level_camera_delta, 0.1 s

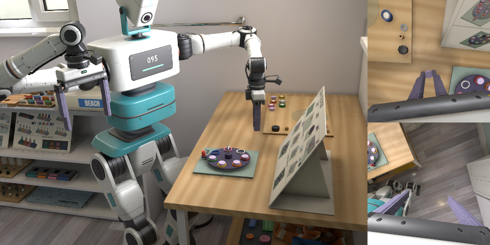R -323 444 1108, 0 100 0, -72 0 -69, 128. L 254 676 1483, 0 100 1, -5 1 -100, 24. Base. Camera 748, -3 40 92, 100 7 0

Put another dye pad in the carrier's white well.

R500500500500500500500 L472500455499500500491 B500500500
